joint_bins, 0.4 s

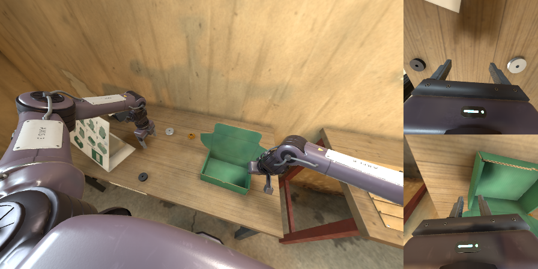R joints 82 38 -103 104 -62 -22 136, 492 -109 112, 27 9 -96, -27 96 1, 34. L joints 92 58 -122 66 -62 13 10, 505 494 88, 0 0 -100, 100 0 0, 90. Torso joints 783. Base. Head 20 48. Camera 130 28 712, 63 23 -75, 34 -94 0

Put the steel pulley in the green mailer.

128 127 128 127 128 128 128 80 127 127 128 126 128 129 128 209 128 139 175 103 128 128
